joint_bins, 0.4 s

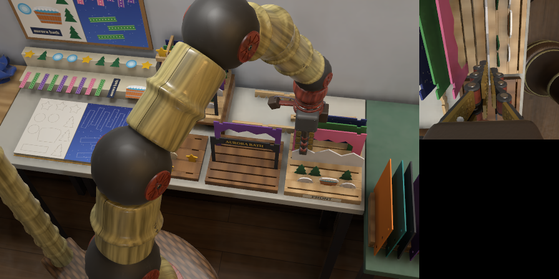R joints -2 19 31 93 -2 36 61, 592 18 118, 1 -2 -100, -83 -55 0, 2. Torso joints 252. Base. Camera -62 -368 1172, 39 45 -81, 70 -71 -6

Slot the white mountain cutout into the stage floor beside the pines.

128 133 131 126 128 122 128 0 128 128 128 128
